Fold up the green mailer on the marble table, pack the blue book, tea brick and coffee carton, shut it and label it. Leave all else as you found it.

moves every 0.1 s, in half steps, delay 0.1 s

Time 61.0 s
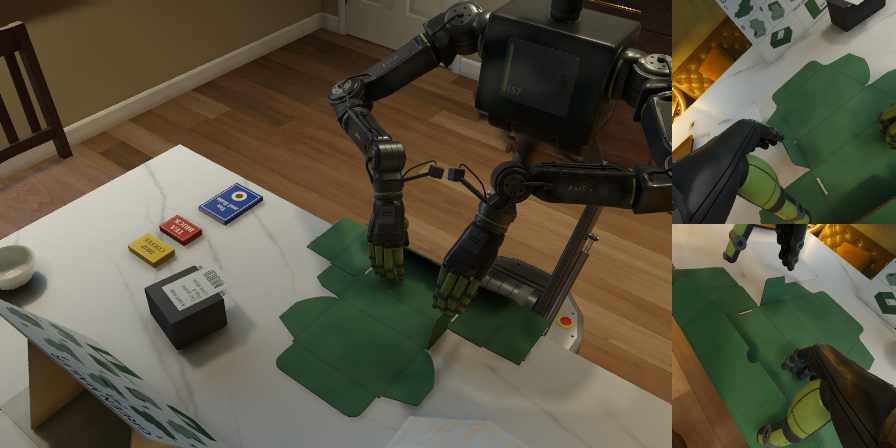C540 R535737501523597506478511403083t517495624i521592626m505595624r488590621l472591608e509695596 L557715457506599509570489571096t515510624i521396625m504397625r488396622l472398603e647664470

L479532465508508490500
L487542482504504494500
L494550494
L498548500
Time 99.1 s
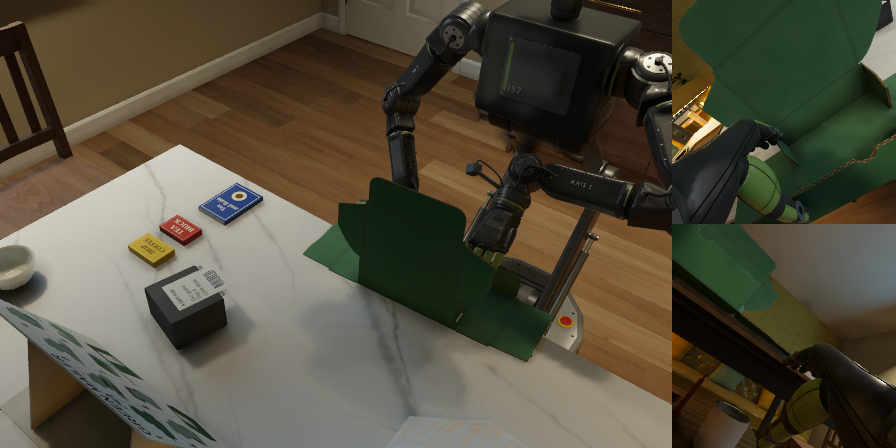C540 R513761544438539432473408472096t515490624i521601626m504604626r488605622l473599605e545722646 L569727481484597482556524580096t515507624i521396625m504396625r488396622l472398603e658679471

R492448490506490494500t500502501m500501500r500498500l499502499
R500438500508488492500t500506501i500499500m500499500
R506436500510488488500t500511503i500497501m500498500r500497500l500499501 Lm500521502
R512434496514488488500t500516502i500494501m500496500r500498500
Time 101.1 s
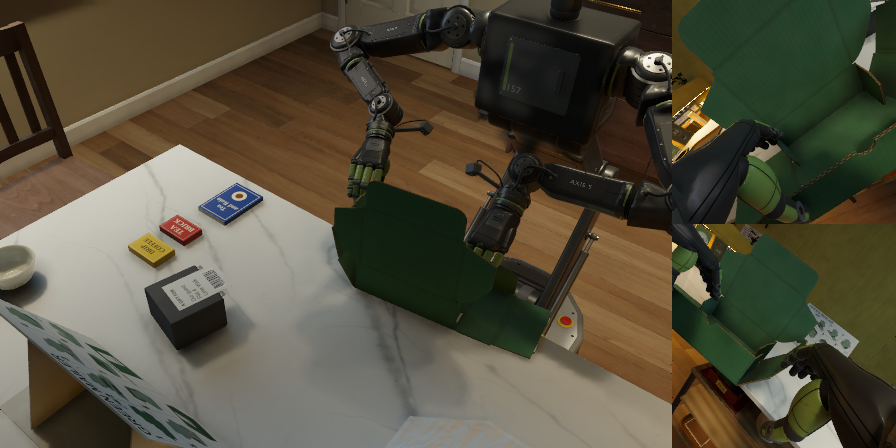C540 R518723534490590457475456414075t515502624i523593625m503591625r488593622l472593608e509682649 L569727481484597482556524580095t516506624i521396625m504396625r488396622l472398603e658679471

R451496474522478497500i497496500
R465498475514472502500i496495500m502504500
R473500479508468506500i496493500
R477502481504466508500i499499500 Lm499523502
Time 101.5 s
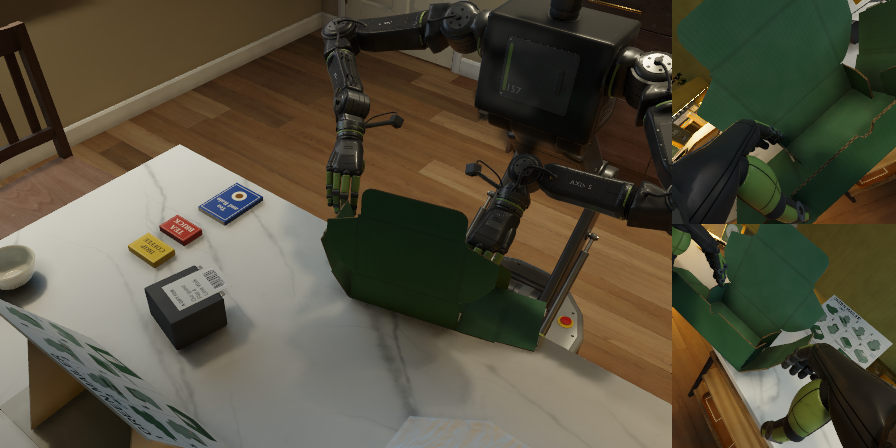C540 R508722530499595470489470405076t515502624i521592625m504593625r488593622l472594608e504675642 L569727480484597482556524580095t516506624i521396625m505395625r488396622l472398603e658679471

R479502481500466510500m500500501
R481502481500466510500i501503500m499498500 Lt498499500
R480500483500466510500i501503500m499498500 Lm498524502
R488500486500476506500i501503500
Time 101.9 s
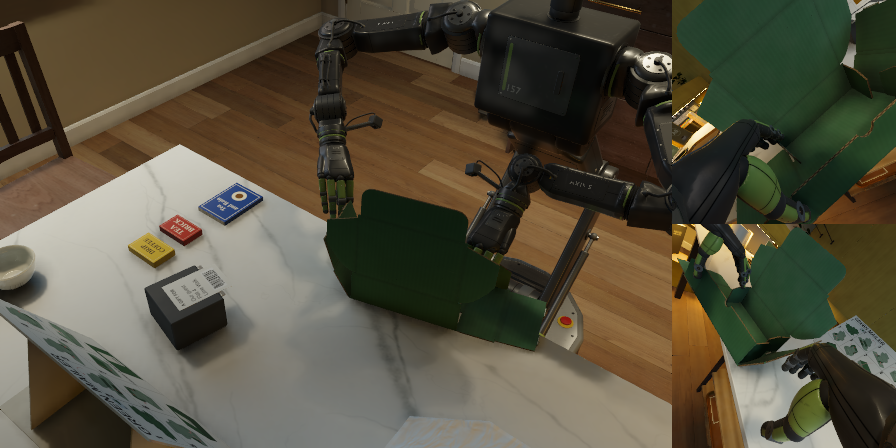C540 R503722527500596471516471406075t515502624i520590625m505594625r488593622l472594607e502674637 L569727480484597482556524580095t516506624i521396625m505395625r488396622l472398603e658679471

hold
Ri501502500
hold
hold
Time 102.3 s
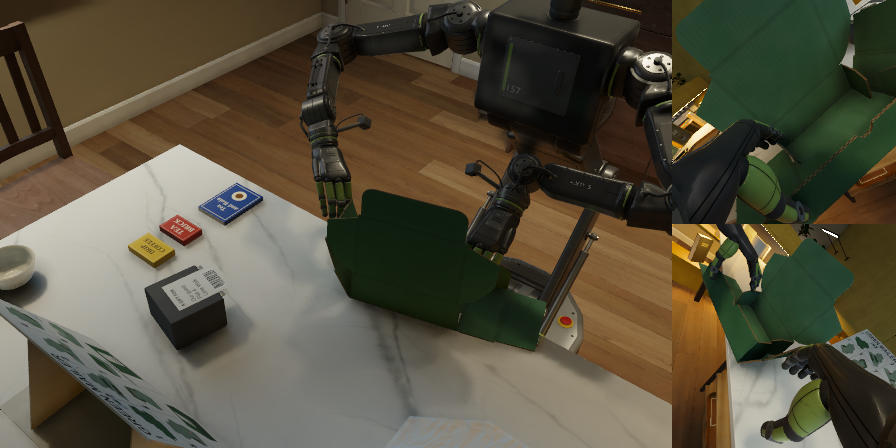C540 R501722525501595470526471408076t515502624i521593626m504593625r488593622l472594607e502676635 L569727481484597482556524579095t516506624i521396625m504395625r488396622l472398603e658679471

Lm499525503
R502500498i500499500
R504500498
Lm499525502
R502500498
hold
Lm499526502
hold
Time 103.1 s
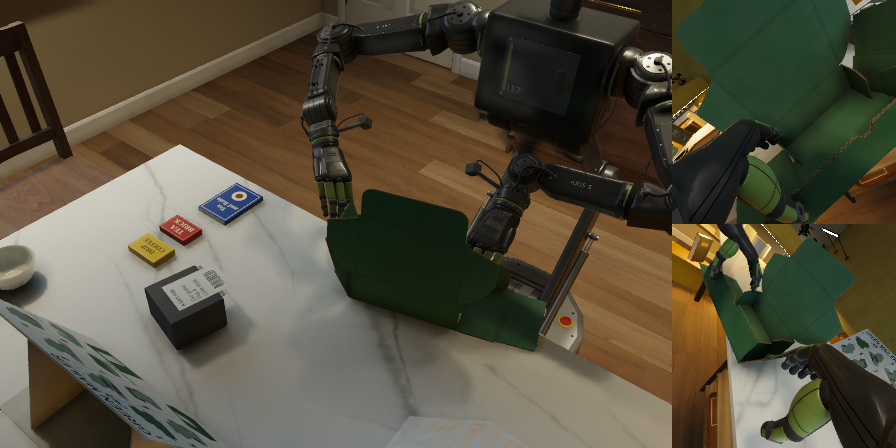C540 R502722526501595470526471408076t515502624i521592626m504593625r488593622l472594607e502676635 L569727481484597482556524579095t515506624i521396625m504395625r488396622l472398603e658679471

Ri500500499
hold
Lm499526501
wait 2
Lm499526501
Ri500500501
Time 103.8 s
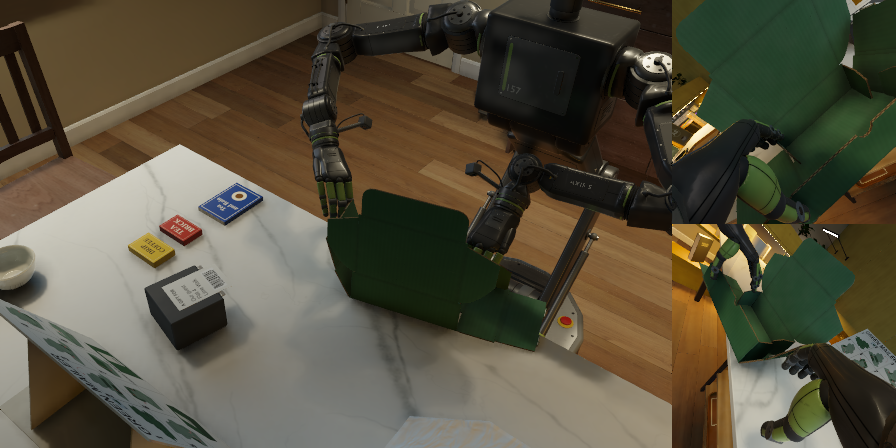C540 R502722525501595470526471408076t515502624i521592625m504593625r488593622l472594607e502676635 L569727480484597482556524579095t515506624i521396625m504396625r488396622l472398603e658679471

Lm499526501
Ri500500501
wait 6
Ri500500499
Lm499527501
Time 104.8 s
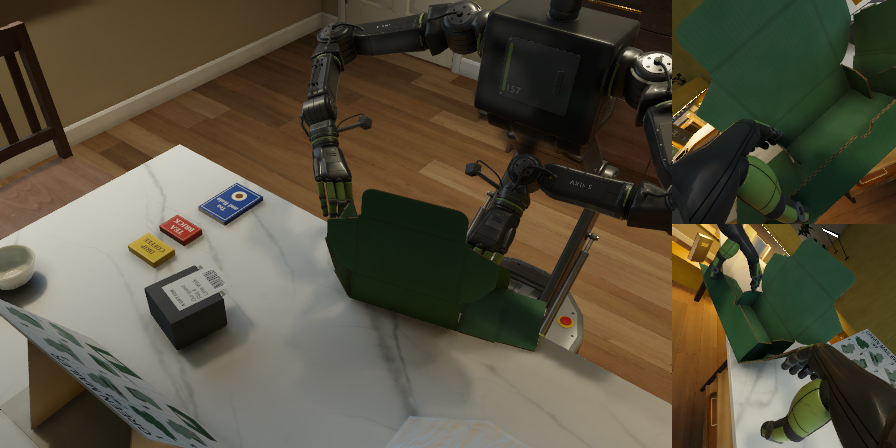C540 R502722525501595470526471408076t515502624i521592626m504593625r488593622l472594607e502676635 L569727480484597482556524579095t515506624i521396625m504396625r488396622l472398603e658679471

hold
Ri500501500
hold
Ri500501500
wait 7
Lm499527502
Ri500501501
hold
hold
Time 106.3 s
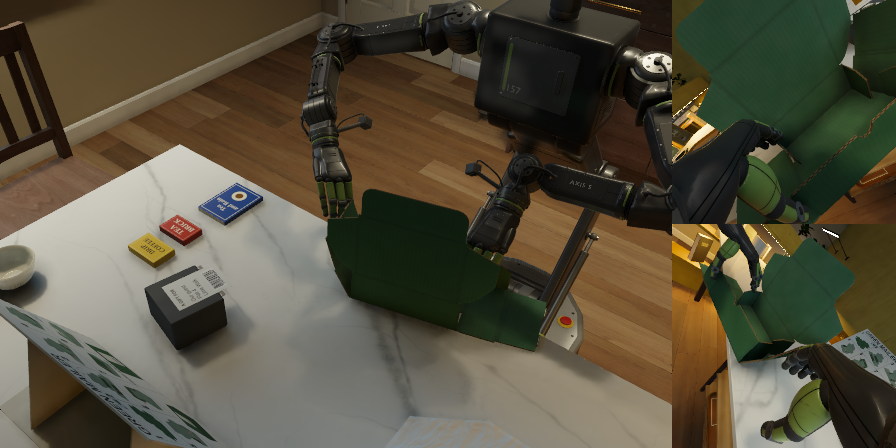C540 R502722525501595470526471408076t515502624i521593626m504593625r488593622l472594607e502676635 L569727480484597482556524579095t515506624i521396625m504396625r488396622l472398603e658679471

R503492472502488504500t500501500i500502500r500499500
R504484446502478508500t500505500i500499500m500498500
R504480434502474508500t500510500i500496500m500497500 Lm500527501
R504482436502472508500t500508500i500496500l500499500
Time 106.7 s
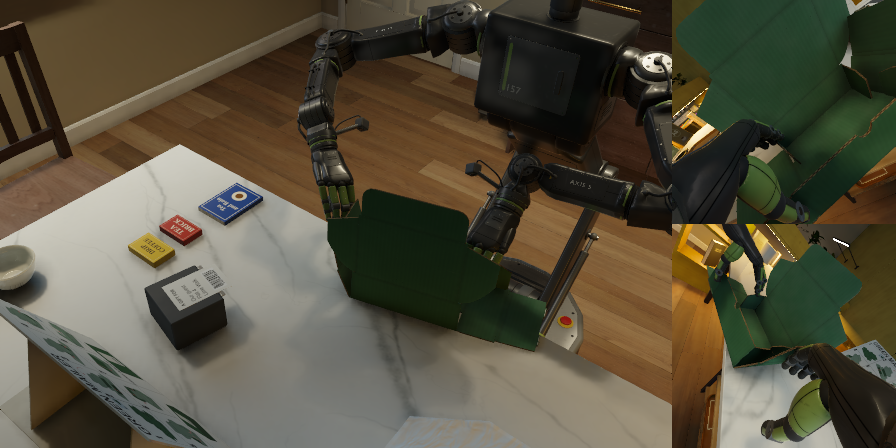C540 R502720518501596471537473411073t515504624i521593626m504592625r488592622l472594607e501677628 L569727480484597482556524579095t515506624i521396625m504396625r488396622l472398603e658679471

R504482436500472508500t500496500i500499499m499500500
R508484438500474510500t500494500i500500499m500499500r500498500l500498501 Lt500499500m499527501
R524492447498476512500e502498440
R539502455496478516500t500500499m500499500r500496500l500497501
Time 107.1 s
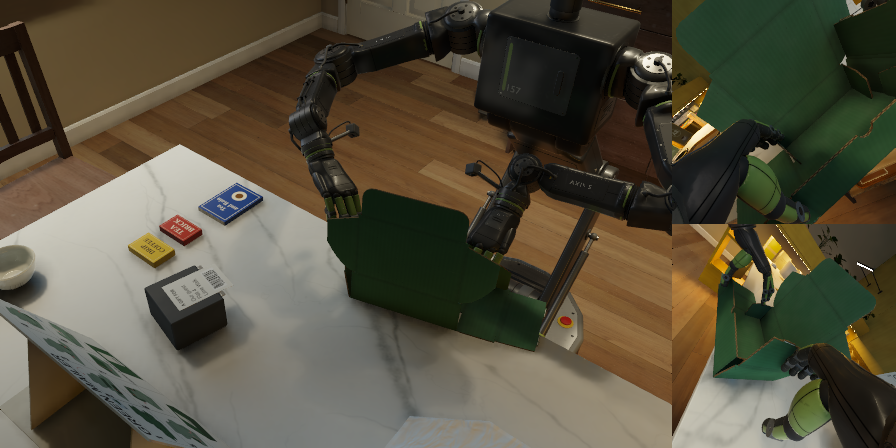C540 R504717505500596471556476421070t515504625i521588625m504590625r488591622l472593608e500680611 L569727480484597482556524579095t515506623i521396625m504396625r488396622l472398603e658679471

R545510461493478518500t500506500i500499500m500499500
R549514463489476518500t500512500i500498500m500497500r500495500l500496501 Lt499499500
R541522467487476518500t501520499i501496500m500492500
R529528469485474518500t500502500i501506501m500495500r500495500l500496500
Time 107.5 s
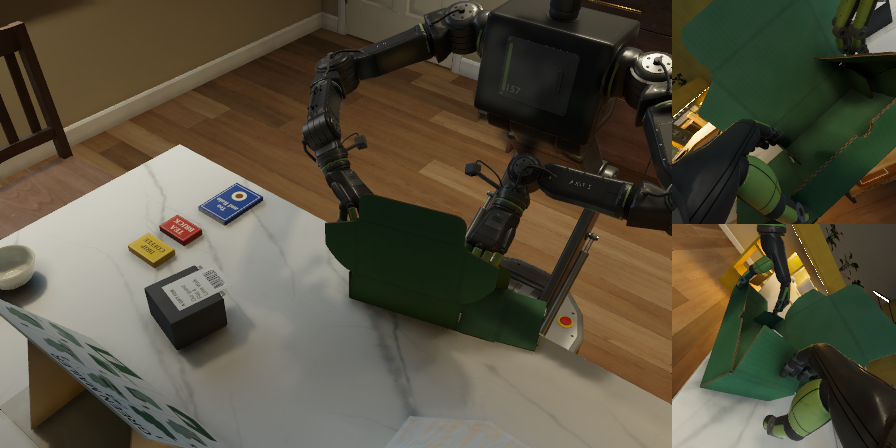C540 R512718497494593464572479434055t515512624i520575624m504588625r488587622l472589609e502681603 L569726480484597482556524579095t516507623i521396625m503397625r488396622l472398603e658679471

R519534473485474520500t500497500i501509501m500499500l500497500
R513536476483478522500t499494500i501511502m500496500r500495500l500496500
R505534480483482524500i501509501m500496500l500497500
R500530484485484526500t500503500i501501501m500495500r500495500l500495500 Lm502523502
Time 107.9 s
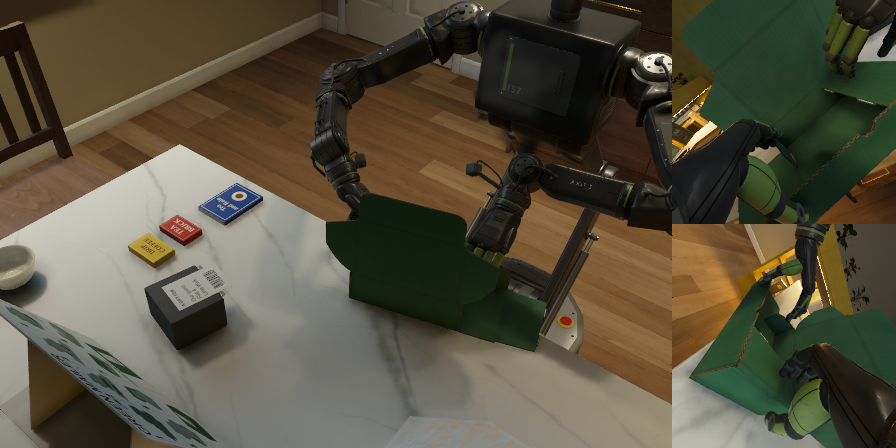C540 R516723491488586450585483450053t515513624i520580625m504582625r488582622l472584609e504685599 L569726480484597482555524580094t516507623i521396625m502399625r488396622l472398603e658679471

R498526488487488524500t500501500i501499500m500501500 Lt499500501
R498520490489492522500t500507500i500494500m500500499r500496500l500496500 Lt500503501m501490501
R498514498493494520500t500507500m500500499r500497500l500497500 L502500502t500504500m500478499
R498510502498496516500i500495500m500498500r500497500l500497500 L502502502m500478499
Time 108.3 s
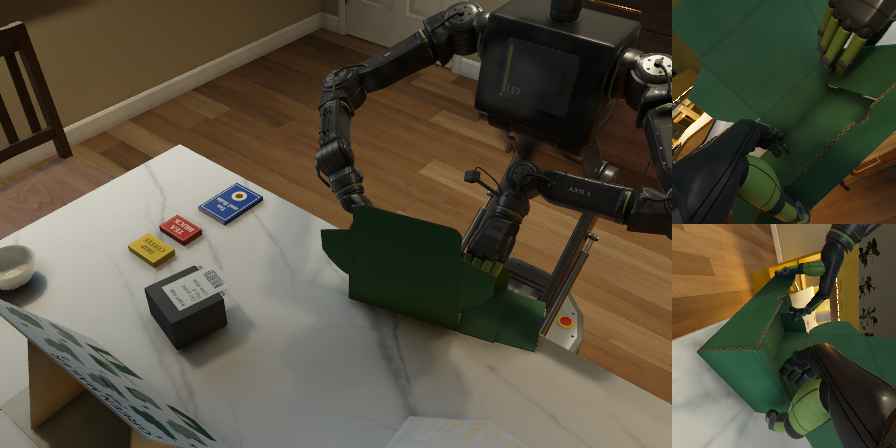C540 R515727488479578442591494459048t515517624i521580625m504581625r488577622l472579609e506688598 L570731480488598487556517581087t515508624i521396625m504416627r488396622l472398603e658680472

R496510502500498514500t500505499i500495499m500497500r500497500l500497500e498492498 L502506502m500483498
R498510498500498514500t500504499i500494499m500497500r500496500l500497500 L500508500m501488498
R498506500500498510500t500504499m500497500l500497500 L500510500m501490498
Ri500496500m500497500r500497500l500497500 L500510502i499503501
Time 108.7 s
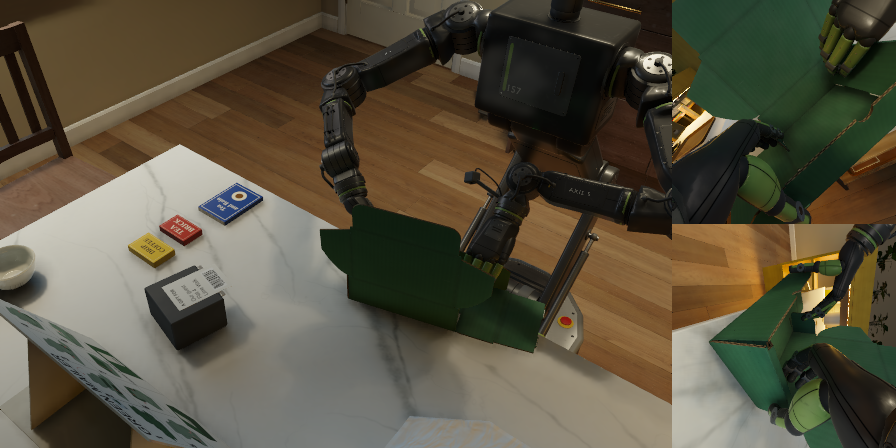C540 R514729488472575440592503461038t515524623i520575625m504577624r488573622l472575609e505687598 L570733481488598487556517581096t515510624i522394624m503397626r488396622l472398603e658681472

L500510502i498504501m502495498
Rt500502500i501496500r500498500l500498500 L500510502
R500500500t500503500m500499500l500498500 L502506500m503499499
Rm500499500r500498500 Li497502501m503500500
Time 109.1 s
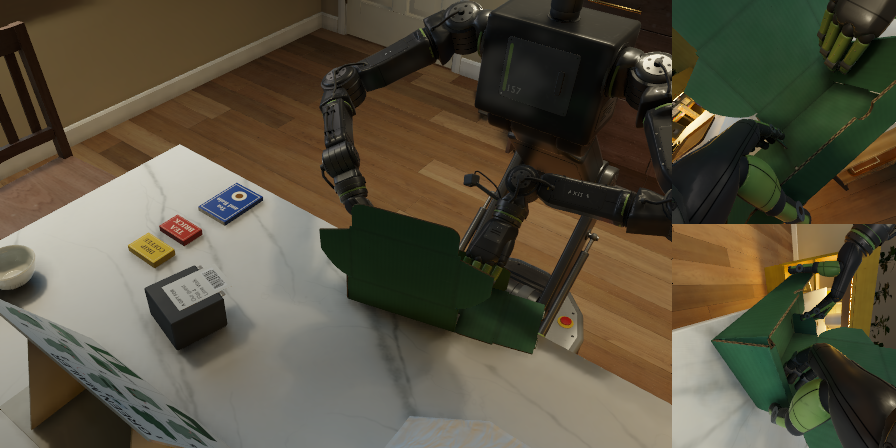C540 R514729488472575440592504462035t515524623i521574625m504575625r488571622l472573609e505687598 L570734481487598487556518581096t515510624i522396625m502392624r488396622l472398603e658682472

Rt501504500i500495500m500498501 Lm503501501
Rt501505499m500498500l500499500 Lm503502501
Rt501507499i500494499m500497500r499499500l500498500 Lm504503501
Rt501509498i500492498m500497499r499498500 Li497503500m504503501
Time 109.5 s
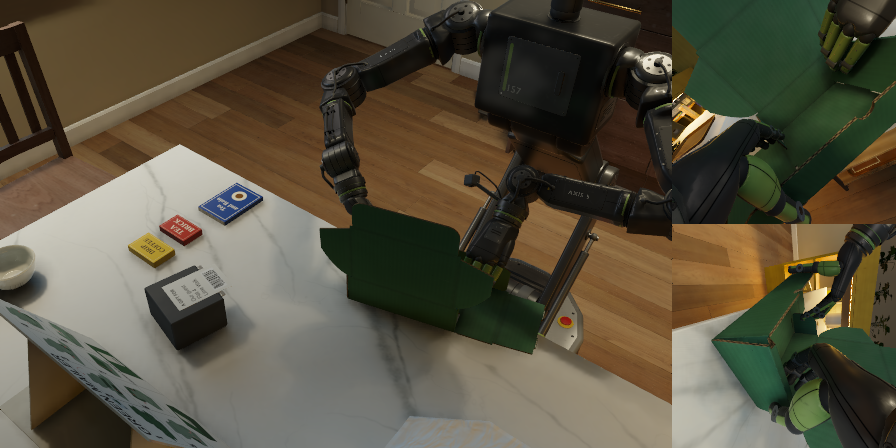C540 R514729488472575440592504461033t515525624i521573626m504573625r488569622l472571609e505687598 L570734481487598487556518581096t515510623i522396625m503393624r488396622l472398603e658682472

Rt501505499i500494499m500498500l500498500 Lm504503501
Rt501501500i500497500m500501500 Li496501500
L500502502i496501500m504503501
Ri500498500 Lm505504501
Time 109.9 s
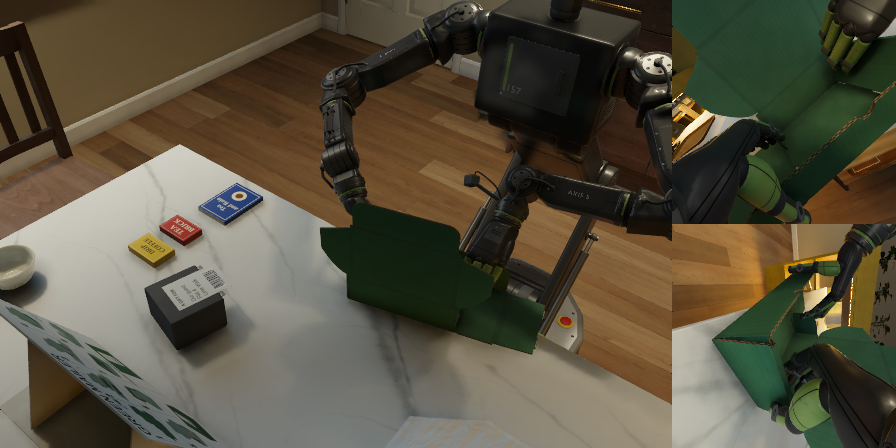C540 R514729488472575440592504461031t515526624i521571625m504571625r487567622l472569609e505687598 L570734481487598487556518581096t515510623i521398625m503394625r488396622l472398603e658682472

Rt501500500i500499500 Li497500499
Li497501500m505504501
R500502500502500502500t501504499i500497499m500499500 Li497503501
R498508500504498508500t501513497i500493498m500497499 Lt501499500i496504501
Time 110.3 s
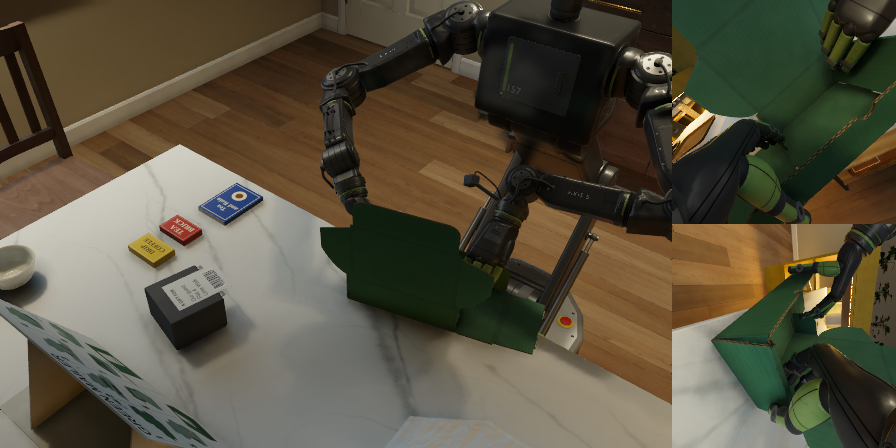C540 R514729488472575441592504462033t516524624i521571625m504572625r487567622l472569609e505687598 L570734481487598487556518581096t515510623i521400625m503395625r488396622l472398603e658682472

R496512498504496512500t502521494i500489497m500495499 Lm505504501
R496514498504496512500i500489498m500495499 Li496502500
R496514498506498512500t502517495i499489498m500496500r500499500l501499500 Lt500501500i497502500m506502501
R498514496506498512500t503516496i499489498m500496500r500497500l501498500 Li497503501
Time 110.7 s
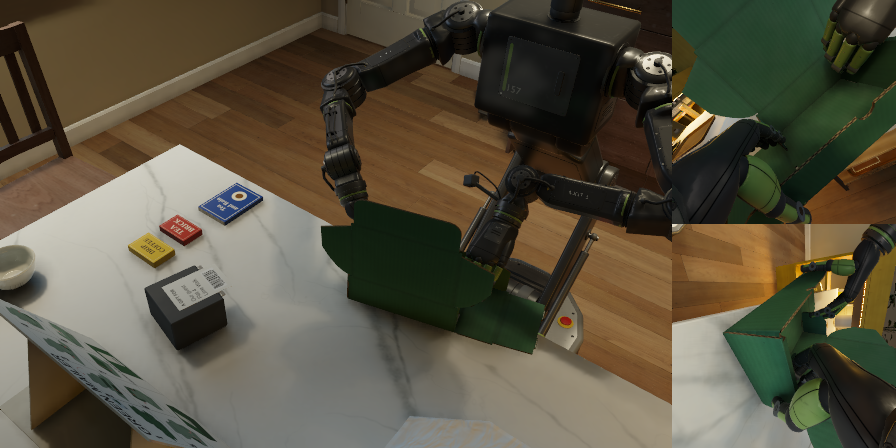C540 R512732488467575442592513464019t515533622i521566624m504567624r487567622l472569609e505687596 L570734481487598487556518581094t516509623i521402626m503397626r488396622l472398603e658682472

R498516498504498510500t503516495i499488497m500496499l500497500
R498516498504498506500t503518494i500487497r500497500 L500502502i496503500
R496514498502500500500t503521492i500486496m500497499r500498500l500497500 Li496501499m506502500
R494512500496500492500i500485496m500497500 Li497499499
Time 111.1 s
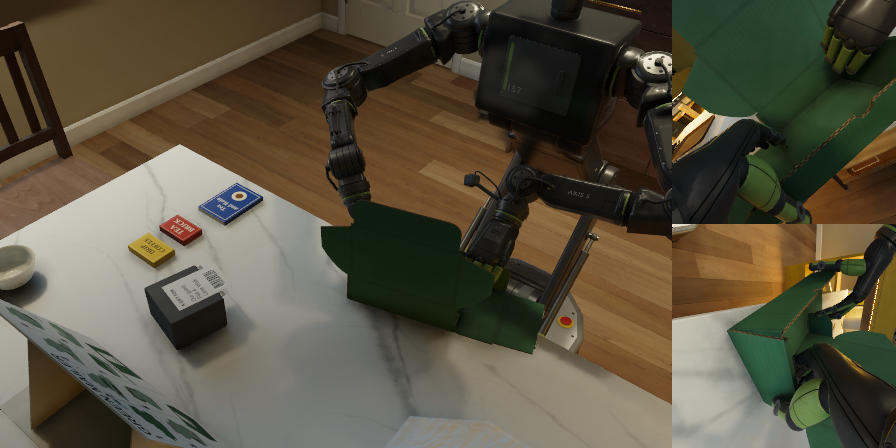C540 R512732488464574443592518465016t515533622i520566624m504563623r487564622l472566609e505686595 L570734481487598487556518581094t515510623i520405627m505397626r488396622l472398603e658682472

R492510500490498484500 Li497497499
R492508500491498482500t504522492i500484496r500499500l500499500
R494506500490500484500i500484495m500497499r500498500l500499500 Lm504501499
R494504500488500484500i500482495m500496499l500498500
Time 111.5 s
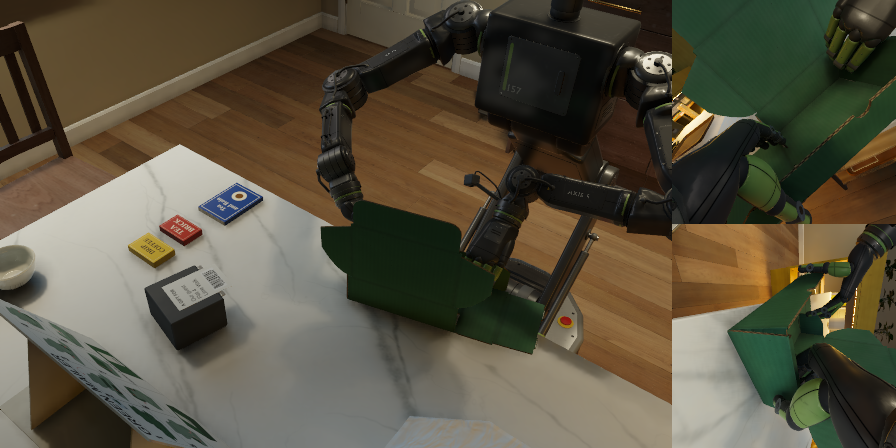C540 R512732488473574438594505465014t514536622i520566625m504563624r487563622l472564609e506689597 L570734481487598488556517581094t515510623i521405627m505397626r488396622l472398603e658682472

R494502500489498482500m500495498r500498500 Li497499500m503501500
R496500500489498482500
R498498500490500486500t506518493i500483494m500493497r500498500l500499500
R500498502494500490500m500493498r501495498l500498500
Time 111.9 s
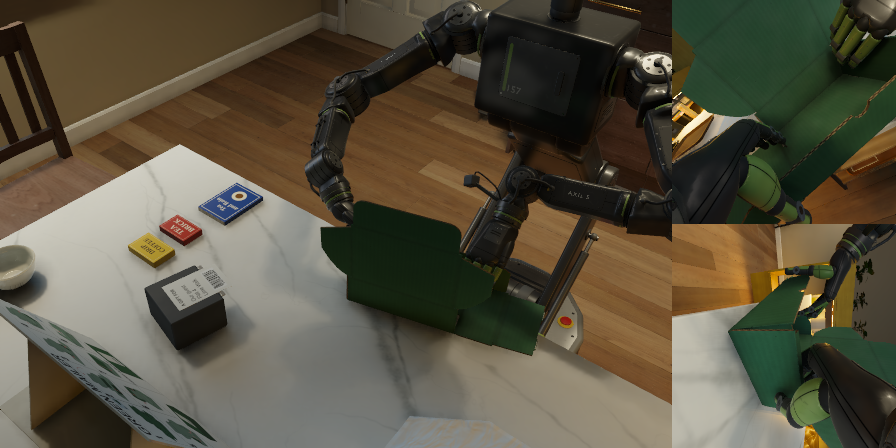C540 R511732488483571432594490466006t513540621i520560624m504561623r487561622l472562609e508693599 L570735481487598488556517581095t515510623i521404627m505396625r488396622l472398603e658682472

Rt506515495i500488496r501494498
R502496502498500498500 Li497499499
Rt506517494m501494497 Li497498499
R500498500t506519493i499487495m501492497l500498500 Lm502501500
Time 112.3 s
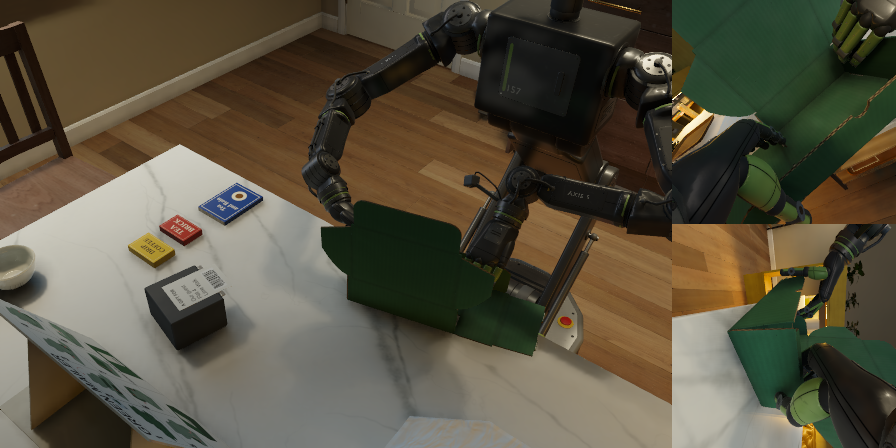C540 R511732488486570430593486467004t514540622i522559624m504560624r487561622l472560609e508695600 L570735481488598488556517581095t515510623i521404627m505396625r488396622l472398603e658682472

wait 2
Lm502502500
R502500500498500502500 L504496508i498500499
R502502500498502510500t507518492i498486494m500491495 L511492522i498500500
R504504500496502514500 L515486534
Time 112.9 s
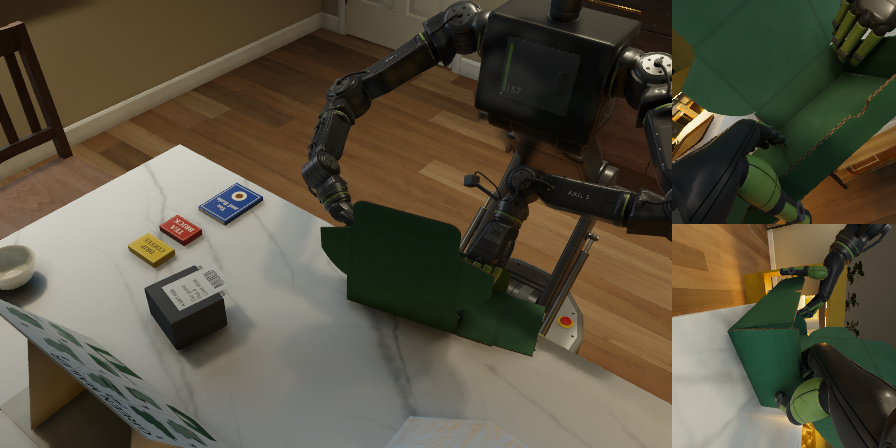C540 R511732488485570430593487467004t514541622i522559625m505560624r487561622l472559609e509695600 L571734481488598488556517581095t515510623i520403626m504397625r488396622l472398603e658682472

R504508498496502516500 L515478536i498502501m502501501
R504508498496502516500 L511470530500500500500i499503501
R504508500496500512500t508520491i500488496m500493497e496496504 L504456516e488480494
R502510500498500508500e498496502 L490450504504496498500m502500500e476474493
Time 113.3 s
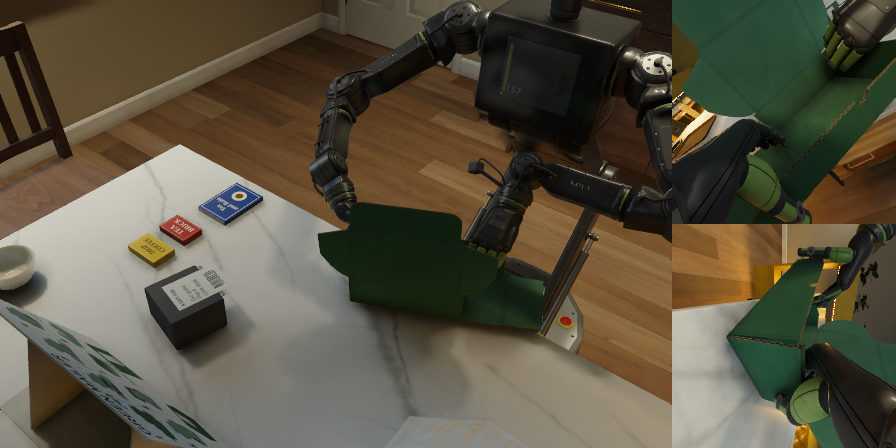C540 R511732487476565428594497466004t514539622i520558624m505559623r488559621l472559609e508694602 L573730488488598488556517581095t515510623i520403626m504397626r488396622l472398603e658682473

L466458499510488494500i500501500e452480499
Rt507523490r500499500 L446470496514482492500i500500499
L430482498516476490500i500498499m501498499
R506510500 L430498498516476490500i499499500m501497500
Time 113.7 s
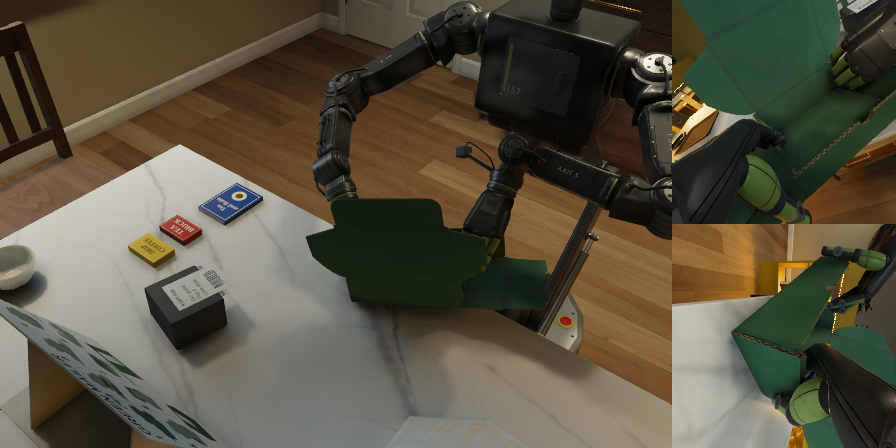C540 R510732487474563427594500465005t516538623i521557624m505556622r488556620l472559609e507694602 L567722489492599494549509586094t515511623i521404627m504399626r488396622l472398603e648678472

L446520500514482492500
L466542501510490496500t500498501i498504501m503497500
L486560498504496498500i500497500e488524514
Rt507521491r500497499 L498566498i501494498e502526510
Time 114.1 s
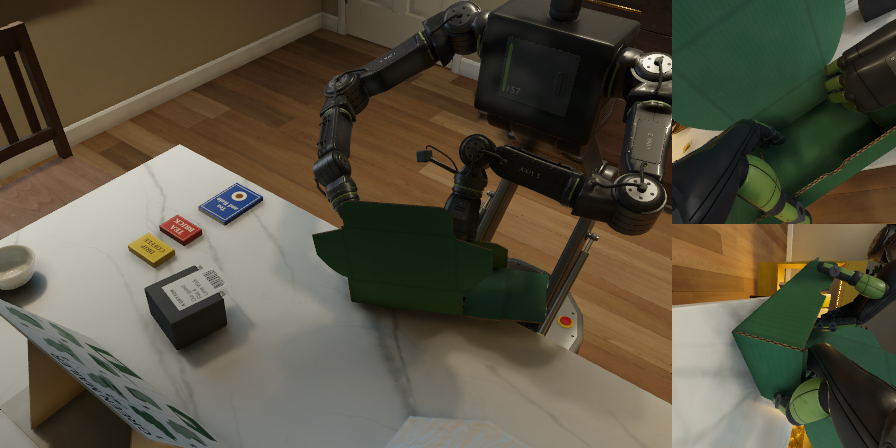C540 R511732487474563427594499466004t516539623i522558624m504558623r488557621l472559609e507694602 L555726489498600504537497593096t515511623i520403627m505396626r488396622l472398603e634681477

L502558500m499500500e506526508
L502540502m498501500e504520506
L502520500
Rt508522491i498486495m500492497r501495498l500498500 L502510496500498500500i500499500
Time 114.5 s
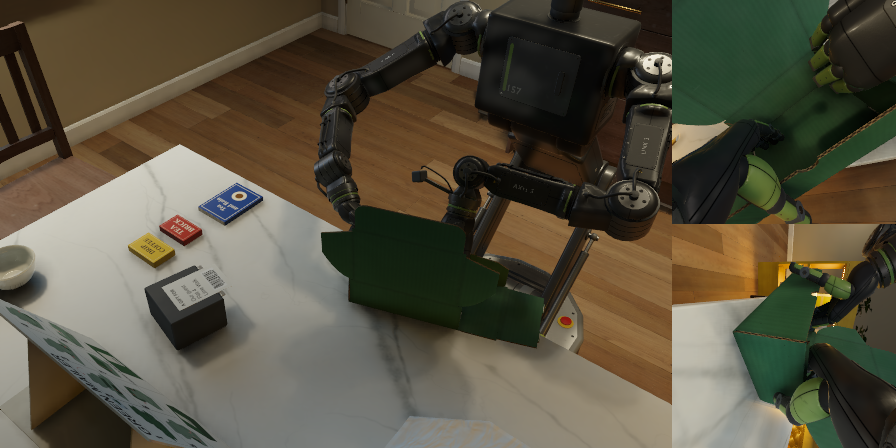C540 R511732487474563427594500466004t515539623i522558624m504558623r487558621l472559609e507694602 L554737489498600504536497593096t515511623i521397625m505395625r487396622l472398603e634686479

hold
Lt500497501
hold
L502508498m499501500
L502510496
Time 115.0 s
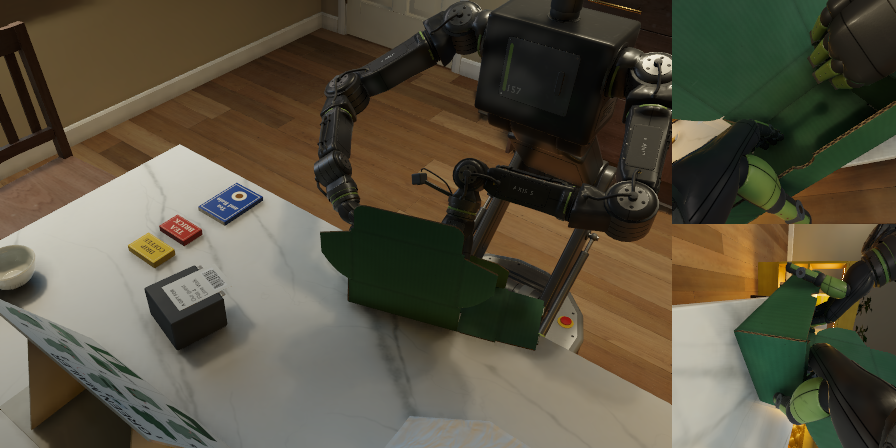C540 R511732487474563427594500466004t515539623i520558625m504558624r488558621l472557609e507694602 L554738489497600504536497593096t515511623i521396625m504395625r487396622l472398603e635686479

L502512496t501497501
hold
Lm500502501
Lt501496501
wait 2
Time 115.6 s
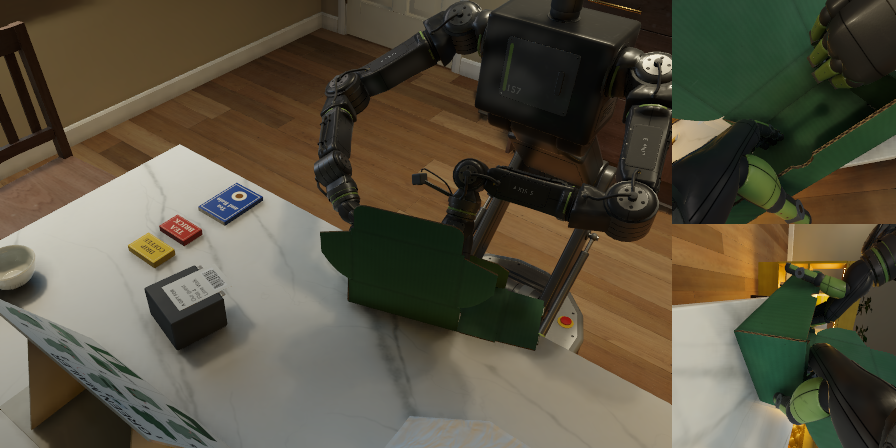C540 R511732487474563427594500466004t515539623i520558625m504558624r488558621l472557609e507694602 L554738489497600503536498593096t515509624i521396625m504396625r488396622l472398603e635686479

R500512502 L502512498m500502501
R500516502 Lr500500499
R500522502 L504514498t501499500
R500528502 Lt501500500
R500530502 Lr500499500
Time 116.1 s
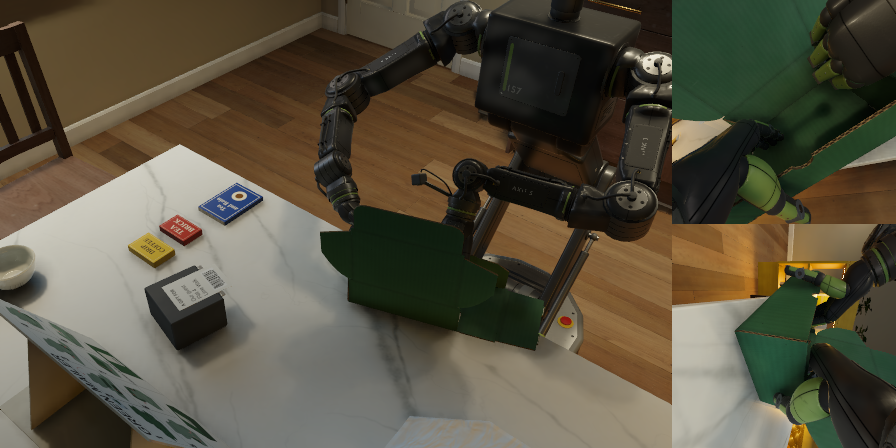C540 R511732487474563427594500466004t514539623i520558625m504558624r488558621l472557609e508694602 L554738489497600502536499593096t515508624i521396625m504396625r488396622l472398603e634686479

R500532502t504524489m500495499r500497499
R500534502 L502514498t500501499
L502516498t499501499
Lt499500499
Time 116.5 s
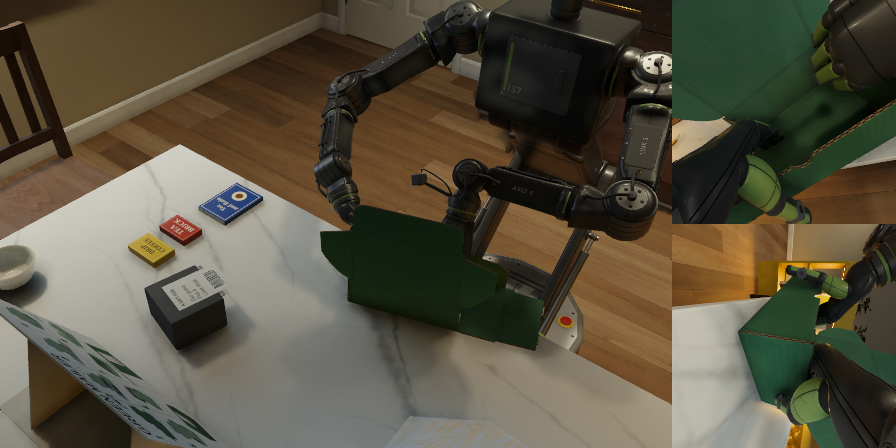C540 R511733487473562426594499466004t512539623i519558625m504559624r487558621l472557609e508695602 L554739489497600502536499593096t516509624i521396625m504396625r487396622l472398603e634687479

Lt499499500
Lt500500501m500501502
L504516498
hold
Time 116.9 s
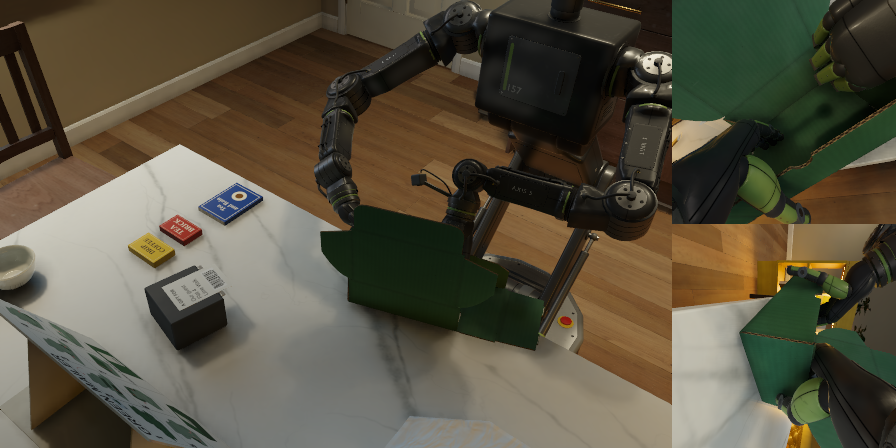C540 R511733487473562426594499466004t511540622i519558625m503559625r487559621l472557609e508695602 L554739489497600501536500593096t515510624i521396625m504396625r487396622l472398603e634687480

R500532500t506517493i501490496m501496498r501497499 Lt500499500
R500538498t506513495i501492497m501498498r501498499 Lt500499500
R500542498t506510497i501493498m501498499 Lm499502502
R498538500t506508498i501495499m500499500r500499500
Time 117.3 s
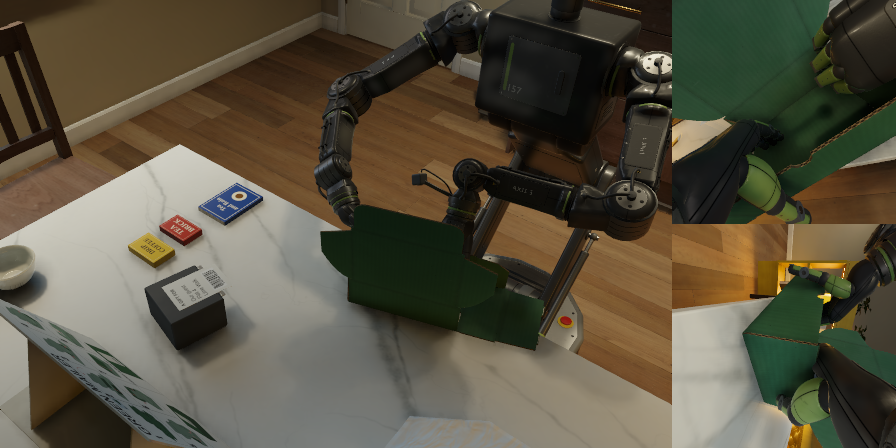C540 R511734487474562426594499466005t510539623i520558625m504559624r488559621l472557609e508695602 L554739489497600501536500593096t515510624i521396625m504396625r487396622l472398603e634687480

R498540500t506507498i501496499
R498542500t505506498m500500501 L502518498
R498542500t505506499i500497499
R496542500
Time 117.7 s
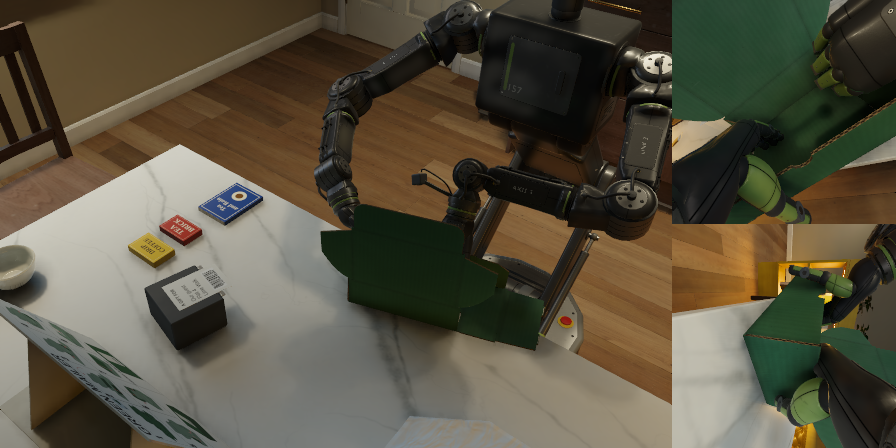C540 R511735487474565428594499465006t511537623i521557625m504559625r488558622l471558609e509695601 L554738489496600501536500593096t515510624i521396625m504396626r487396622l472398603e634687480

R496542500t504506499
R496542500i500498499m500500499
R496542500t503505498 Lm500501501
R496544500
hold
Rt503505499
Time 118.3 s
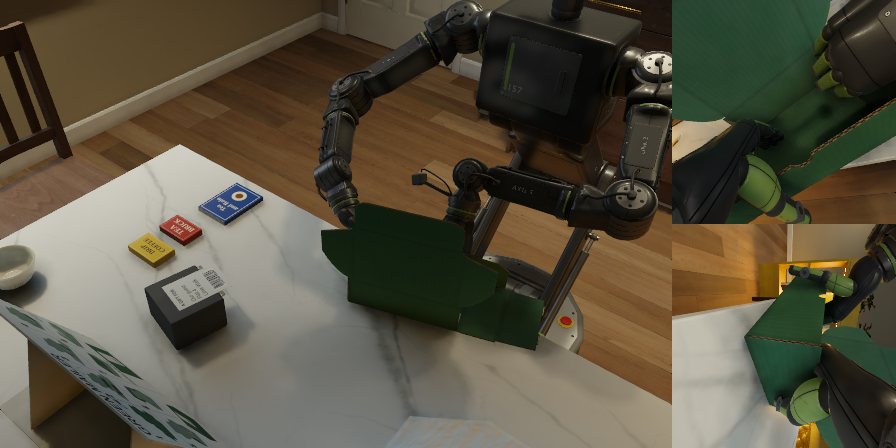C540 R511736487474566430594499465007t513537623i521558625m504559624r488558621l472557609e509695600 L554739489497600501536500593096t515510624i521396625m504396625r487396622l472398603e634687480

hold
Lm499501501
Rt503506499
R498536500t504514495i499494498m500498499r500498499 L504492498
R498526500t505523490i499489496m500495498r500497499 L504458498
R500518498t505526488i499487495l501498499 L500426498m500501500
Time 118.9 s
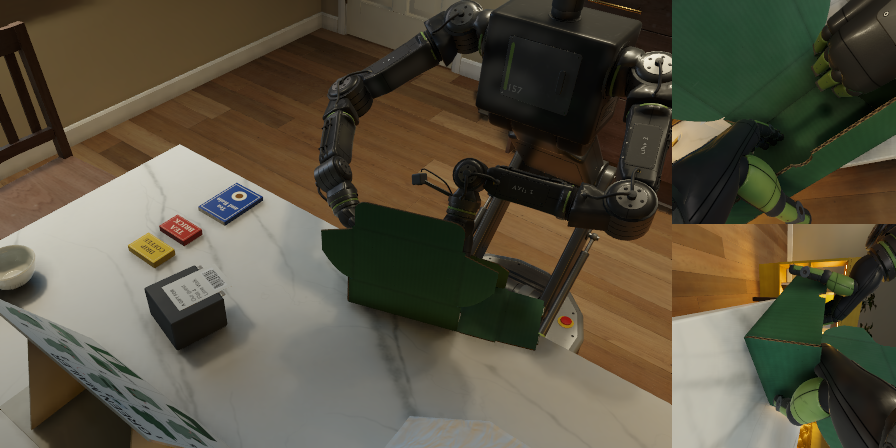C540 R511736487474567430594499465007t513537624i521558625m504559624r487558621l472557609e509695600 L555738489498600502536499593096t515510624i521396625m504396626r487396622l472398603e634686479

R502508498t505526488i499486495m500495498 L500414502e494456486
R504502502492500504500 L502432502m501499499
R508498506492504504500r501497499 L502456500
R512498516494510502500 L502478500
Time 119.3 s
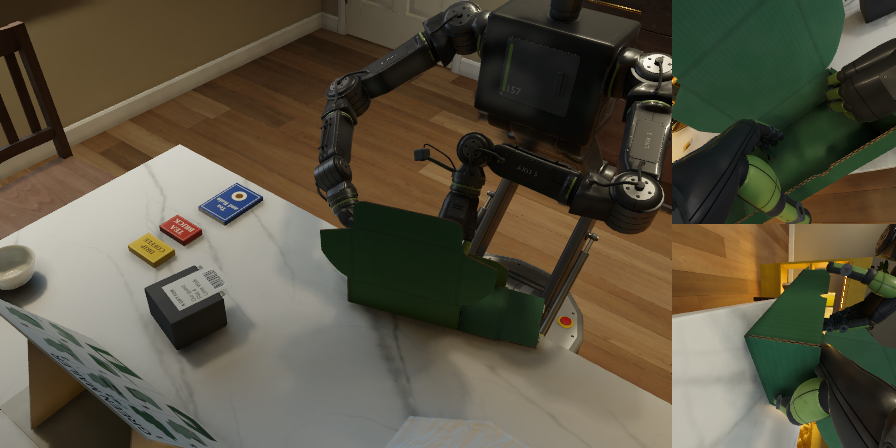C540 R511736487474566430594500465005t514538623i520557625m504558624r487558621l472557609e508695601 L554722489498600504536497593096t515510624i521396625m504397626r487396622l472398603e633679477

R517500531494516502500
R519500539496520502500
R523500539496520500500
R525502537496520500500
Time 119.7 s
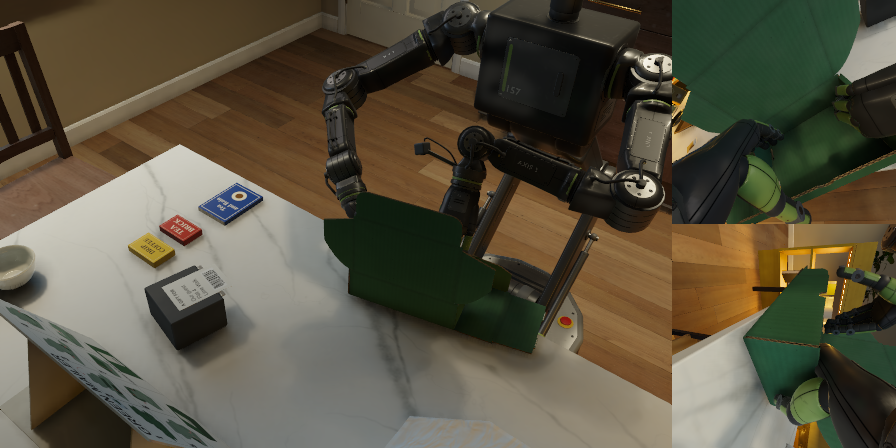C540 R513735492465565433589501454005t513538623i520557625m504558624r488558621l472557609e506693608 L554720489498600505536496593096t515510624i521396625m504396625r487396622l472398603e633678477

R523502537498520500500
R521500533498518500500
R517500529496518500500t505523490i500488495l500499500
R511498518496512502500t502511496i500495498m500498499r500499500e511516520
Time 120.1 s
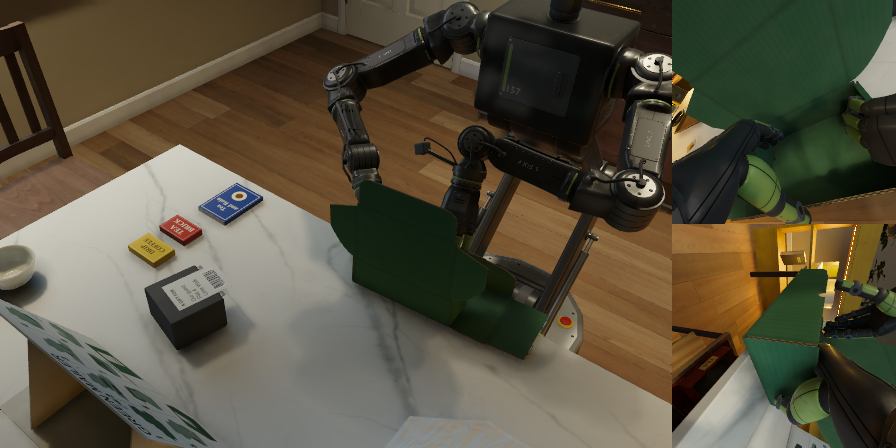C540 R517736500456565438582500442004t513538623i520557625m504558624r488558621l472557609e507695616 L555720489498600505536496593096t515510624i521396625m504396625r487396622l472398603e633678477

R506498508t500499500i500501500m500501500r500501500l500501500
R504500502500502500500t500497500i500503500m500503500r500503500l500502500
Rt500496500i500504500m500505500r500504500l500504500
Rt501491500i500509500m500509501r500509500l500508500
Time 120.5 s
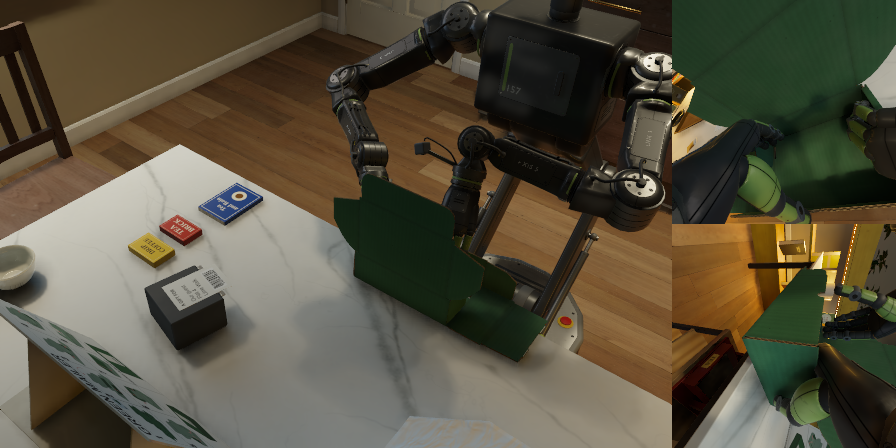C540 R518736503452564440578500437008t513536624i520559625m504559624r488559621l472558609e508697619 L555720489498600505536496593096t515510624i521396625m504396625r487396622l472398603e633678477

Rt502491500i500507500m500506501l500508500
Rt502493501l500508500
Rt501497501
Ri501501501m500501501
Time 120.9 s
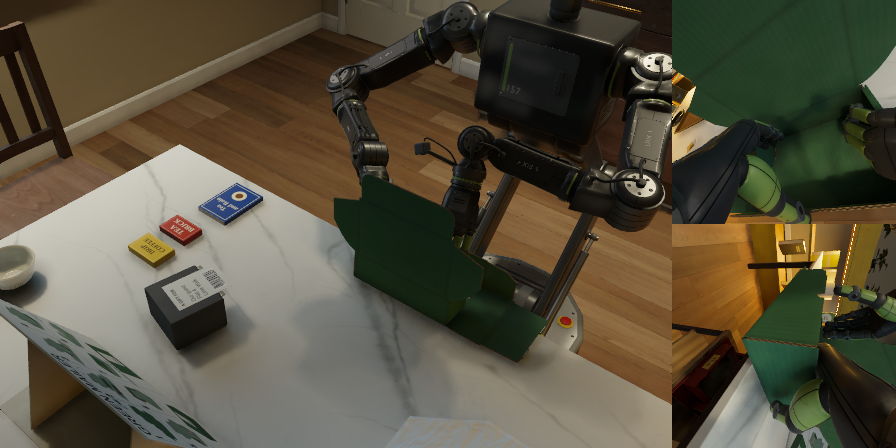C540 R518736503452565440578500437025t514527624i520566625m504566625r488567621l472567609e508697619 L555720489498600505536496593096t515510624i521396625m504396625r487396622l472398603e633678477

hold
hold
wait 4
L504496500
hold
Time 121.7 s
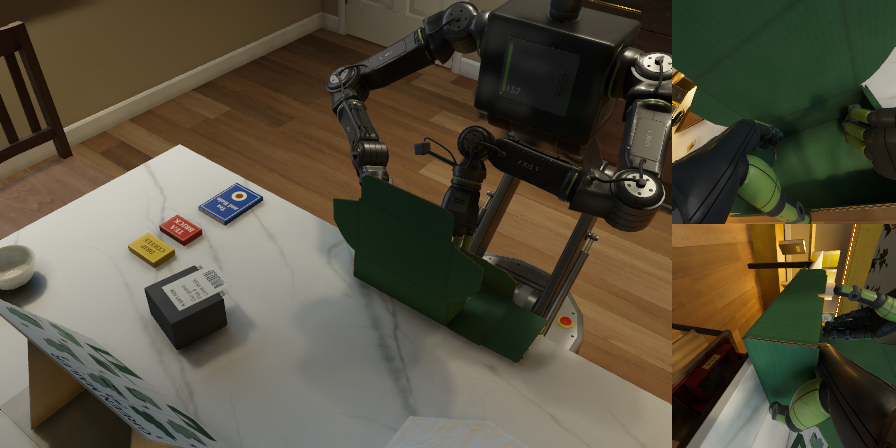C540 R518736503452565440578500437027t515526624i521567626m504568626r488568621l472569609e508697619 L555720489498600505536496593096t515510624i521396625m504396625r487396622l472398603e633678477

hold
hold
R500494500 L528500491502508510500t500489501i500511501m500508500r500508500l500504502
R500490500t500495500i500505500m500505500r500505500l500506500 L555500480503514518500t500485501i500514501m500512500r500512500l500507503
R504490500504500498500t500489500i500512500m500512500r500511500l500512500 L565500474505516520500t500486500i500513500m500512500r500512500
